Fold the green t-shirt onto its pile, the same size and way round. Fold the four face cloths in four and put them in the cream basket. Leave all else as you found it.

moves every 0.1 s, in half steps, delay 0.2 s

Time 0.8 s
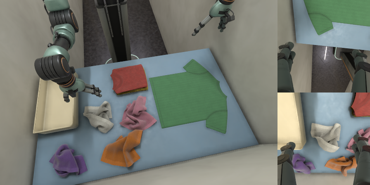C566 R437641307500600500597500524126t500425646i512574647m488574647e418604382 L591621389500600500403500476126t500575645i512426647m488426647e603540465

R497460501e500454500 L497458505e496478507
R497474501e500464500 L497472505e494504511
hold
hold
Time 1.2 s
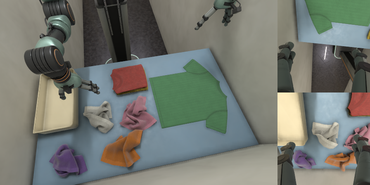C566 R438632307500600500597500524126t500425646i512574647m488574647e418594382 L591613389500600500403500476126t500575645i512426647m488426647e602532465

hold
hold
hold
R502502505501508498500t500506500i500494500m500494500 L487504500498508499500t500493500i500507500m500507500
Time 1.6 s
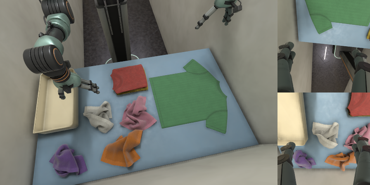C566 R438632307500600500597500524126t500425646i512574647m488574647e418592382 L591612390500600500403500476126t500575645i512426647m488426647e602533466

R505508507501516498500t500512500i500488500m500488500 L476514494498516499500t500488500i500512500m500512500
R509512509501520498500 L469520490499520502500t500488500i500512500m500512500
R509514509501522498500t500510499i500490499m500490499 L470522488499522502500t500490500i500511500m500511500
R509516509503524499500t500507500i500489500m500489500 L468524487498524499500t500493500i500511500m500511500
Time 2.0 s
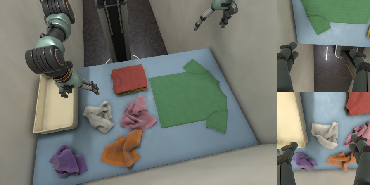C566 R439634308501600501599499517115t500433646i512565647m488565647e419592383 L588614388500600499401499483115t500567646i512435647m488435647e599546468

R510514508503524499500t500506500i500489500m500489500 L466522486498524499500t500495500i500511500m500511500
R510512508501524498500t500505500i500488500m500488500 L466522488498524499500t500495500i500511500m500511500
R510514510501524498500t500506500i500489500m500489500 L466524486497524501500t500494500i500511500m500511500
R510514510503524499500t500507500i500489500m500489500 L466524486497524501500t500493500i500511500m500511500
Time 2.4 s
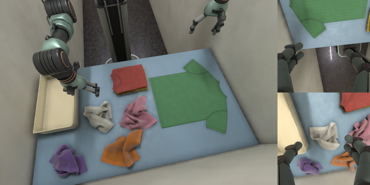C566 R441637309501600502600499500094t500442646i512553647m488553647e420593384 L582620385499600498400499500093t500558646i512448647m488448647e589567466

R510514510503522499500t500508500i500488500m500488500 L468524487500522500500t500492500i500511500m500511500
R509514509501524498500t500509500i500488500m500488500 L468524487500524500500t500491500i500512500m500512500
R509514509501524498500t500509500i500488500m500488500 L466524486497524501500t500491500i500512500m500512500
R510514510503524499500t500509500i500488500m500488500 L466524486497524501500t500491500i500512500m500512500
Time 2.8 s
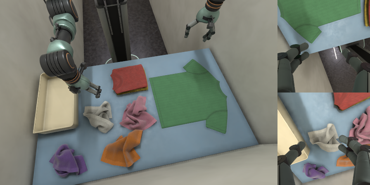C566 R444640311503600503598498483073t500450646i512540647m488540647e422593385 L575626382498600498402498518073t500550646i512460647m488460647e578581462

R510514510503522499500t500509500i500495500m500495500 L468524487498524499500t500492500i500505500m500505500
R510514510501524498500t500511500i500495500m500495500 L468524487498524499500t500489500i500506500m500506500
R511514508501524498500t500512500i500497500m500497500 L468522487497522501500t500488500
R510514508501522498500t500505500i500499500m500499500 L468522487499522502500t500492500i500501500m500501500
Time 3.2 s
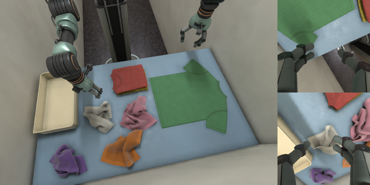C566 R446644313504600504594498465051t500461646i512529647m488529647e423594387 L569631378497600497406499535052t500540646i512471647m488471647e567590458

R509514509503522499500t500508498i500491498m500491498 L468524487499524502500t500492498i500508498m500508498
R509514512503524499500t500505500i500499500m500499500 L467524484497524501500t500495500i500501500m500501500
R510514510501524498500t500509498i500494499m500494499 L467524484497524501500t500491498i500506499m500506499
R510514510501524498500t500516495i500490497m500490497 L468524487498522499500t500499500i500498500m500498500
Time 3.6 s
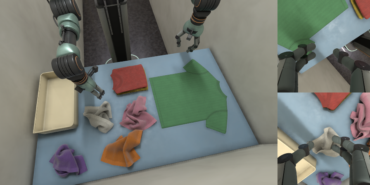C566 R449647315506600505586498450037t500470645i512524646m488524646e424594388 L562637375495600497414498551036t500529645i512476646m488476646e556596454

R510512510503524499500t500500501i500502500m500502500 L468524487498524499500i500498500m500498500
R511512508503524499500t500496502 L468524487497524501500
R511514508501524498500 L469524485497524501500
R510516510501524498500i500504501m500504501 L469524485499524502500
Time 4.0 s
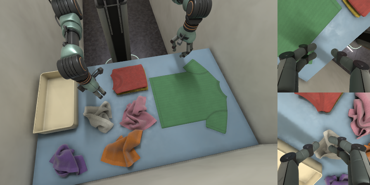C566 R451650316507600505576498435023t500480644i512519645m488519645e425595390 L556642372495600496424498565033t500526645i512476646m488476646e546600451

R510514510501522498500 L469524485499524502500
R510514510501522498500t500499500 L466524486497524501500
R510514510503524499500 L468524487498522499500
R510514510503524499500 L468524487498522499500
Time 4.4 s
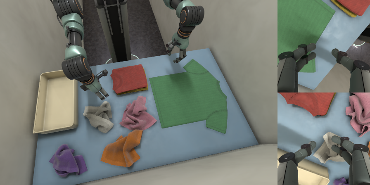C566 R454654318509599505564498423034t500474646i512525646m488525646e426595391 L549648368493600496437498578034t500526645i512475646m488475646e537602448

R511512508501524498500 L469524485497524501500
R513514509501524498500 L469524485497524501500
R512514511501522498500 L469524485497524501500
R510514510503522499500 L468524487497522501500
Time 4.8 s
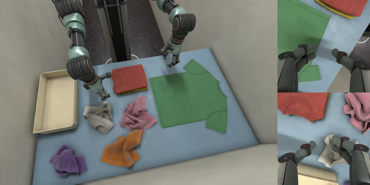C566 R457657320511599505549499413035t500473646i512525646m488525646e427596393 L543654365492600496451499587035t500526645i512475646m488475646e529603445

R510514510503524499500 L468524487497522501500
R511514508501524498500 L468524487499524502500
R510514510501524498500 L469524485499524502500
R509508509501518498500 L476516489498518499500
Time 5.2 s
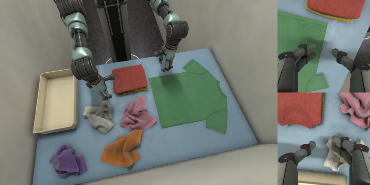C566 R459661321512599505533500406035t500473646i512525646m488525646e428596394 L536659362491600496467500594035t500526645i512475646m488475646e523603442

R504502505 L489506496
hold
hold
hold
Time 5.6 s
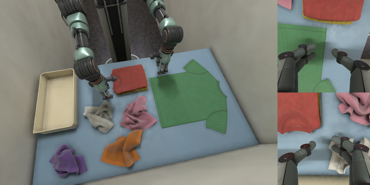C566 R461663322514599504524501403035t500473646i512525646m488525646e428596396 L532662360491600497477501597035t500526645i512475646m488475646e519602439

hold
hold
R498496504
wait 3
B499503500
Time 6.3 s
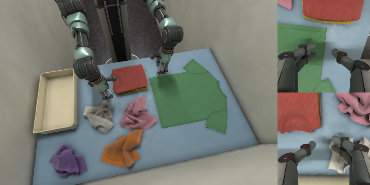C566 R461662323514599504524500403035t500473646i512525646m488525646e428596396 L532662360491600497477501597035t500526645i512475646m488475646e519602439

B497512499
B495524497
L506498506 B493535496
L510498508 B490546495
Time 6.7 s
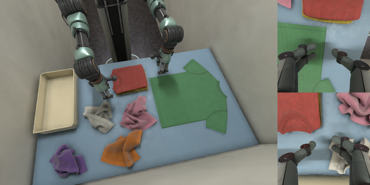C566 R462663323514599504524501403035t500473646i512525646m488525646e430596397 L533662360491600497477501597035t500526645i512475646m488475646e520602440

R509496505 B488554495
B487560494
B487562493
B486564493
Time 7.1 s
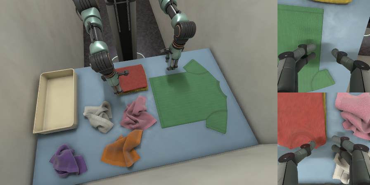C566 R477662332514599504522501403035t500473646i512525646m488525646e446596406 L549662368491600497478501598035t500526645i512475646m488475646e537602448

B486565493
B487560493
B488555494
B489549495
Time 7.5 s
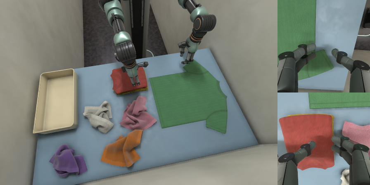C566 R500662344514599503520501402035t500473646i512525646m488525646e470596418 L573662379491600497480501598035t500526645i512475646m488475646e562602459

L496498500500500500500 B491540496
B494528497
B496518498
hold
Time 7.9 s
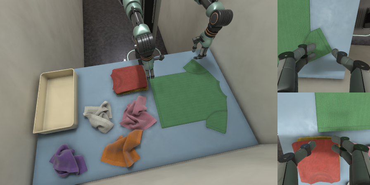C566 R518662353513599503519500402035t500473646i512525646m488525646e489596428 L592662387490599497482501598035t500526645i512475646m488475646e582602466

hold
hold
hold
hold
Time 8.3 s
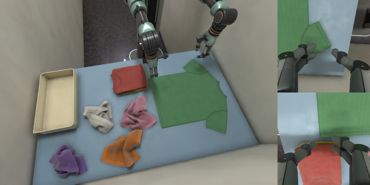C566 R522662355514599503518501402035t500473646i512525646m488525646e493596430 L595662388490599497482501598035t500526645i512475646m488475646e586602468

hold
hold
hold
hold
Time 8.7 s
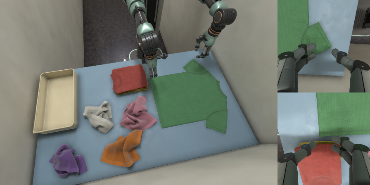C566 R521662355514599503518500402035t500473646i512525646m488525646e493596430 L595662388490599497482501598035t500526645i512475646m488475646e586602468

L497498501
L499498502
R501502503 L501502503
R501506503 L501506503
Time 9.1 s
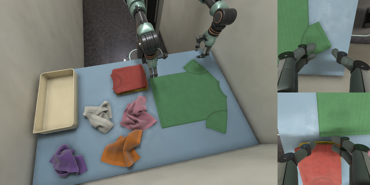C566 R521662355514599503518501402035t500473646i512525646m488525646e493596430 L595662388490599497482501598035t500526645i512475646m488475646e586602468

R499506502 L499506502
hold
hold
hold
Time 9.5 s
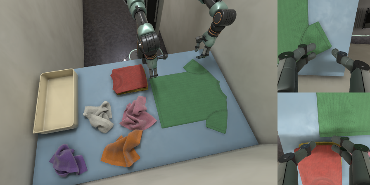C566 R521663355514599503518501402035t500473646i512525646m488525646e493596430 L595663388490599497482501598035t500526645i512475646m488475646e586602468

R501502503 L499502502
R501504503 L501506503
R499504502
L499500502
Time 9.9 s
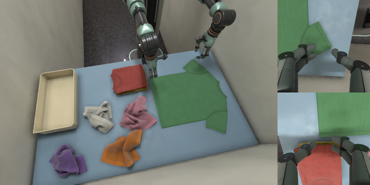C566 R521664355514599503518500402035t500473646i512525646m488525646e493596430 L595664388490599497482501598035t500526645i512475646m488475646e586602468

R499498502
L499498502
R501500503 L499500502
R504510502 L499510502
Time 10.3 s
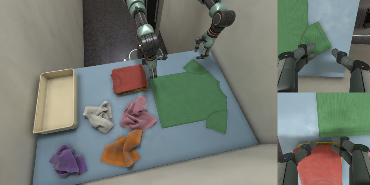C566 R521665355514599503518501402035t500473646i512525646m488525646e493596429 L595664388490599497482501598035t500526645i512475646m488475646e586602468

R504522500501500498500 L497522501
R504528500 L496528500
R504528500499500497500 L494530499
R506528501499500497500 L494530499
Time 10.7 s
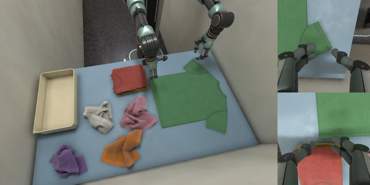C566 R522667355514599503518501402035t500473646i512525646m488525646e493596428 L595667388490599497482501598035t500526645i512475646m488475646e586602468

R506528501499500497500 L496528500
R506528501501500498500 L497528501
R506528501501500498500 L496528500
R506528501501500498500 L496528498
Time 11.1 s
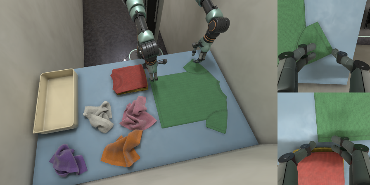C566 R523674354516599504518501402035t500473646i512525646m488525646e493595426 L594674388490599497482501598035t500526645i512475646m488475646e586602467

R506528501500500496500 L496528500
R506528501 L496530500
R504526502 L496526500
R504516502 L497516501
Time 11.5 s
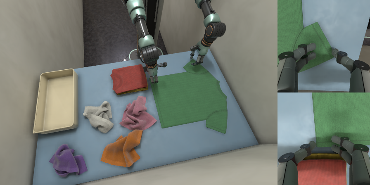C566 R525680354518598505519501402035t500473646i512525646m488525646e493593423 L593680387490599497482501598035t500526645i512475646m488475646e586602465

hold
hold
hold
R499502502 L499502502
